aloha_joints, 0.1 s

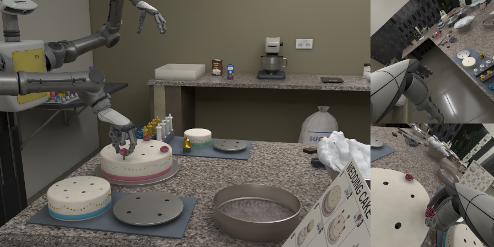R joints 65 71 -63 99 -122 66 -119, 666 -317 114, 0 0 -100, 98 -21 0, 23, tips 15 30 134, 26 68 135, 7 69 135, -11 47 60. L joints 63 87 -12 116 91 -103 45, 532 414 476, 0 0 -100, -100 0 0, 104, tips 9 10 133, 25 -112 135, 6 -113 135, -11 -113 131. Torso joints 732. Base. Camera 1167 -1494 547, -23 94 -26, 97 23 -1
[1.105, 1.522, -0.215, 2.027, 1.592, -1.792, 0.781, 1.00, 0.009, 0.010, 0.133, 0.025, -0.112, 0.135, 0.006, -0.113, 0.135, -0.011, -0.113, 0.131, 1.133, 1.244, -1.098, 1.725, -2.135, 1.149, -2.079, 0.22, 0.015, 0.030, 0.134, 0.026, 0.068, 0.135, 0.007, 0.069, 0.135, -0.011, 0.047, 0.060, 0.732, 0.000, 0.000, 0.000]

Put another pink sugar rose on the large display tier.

[1.105, 1.522, -0.216, 2.027, 1.592, -1.792, 0.780, 1.00, 0.009, 0.010, 0.133, 0.025, -0.112, 0.135, 0.006, -0.113, 0.135, -0.011, -0.113, 0.131, 1.126, 1.240, -1.101, 1.724, -2.144, 1.143, -2.074, 0.08, 0.012, 0.047, 0.129, 0.024, 0.059, 0.133, 0.006, 0.061, 0.132, -0.011, 0.047, 0.060, 0.732, 0.000, 0.000, 0.000]
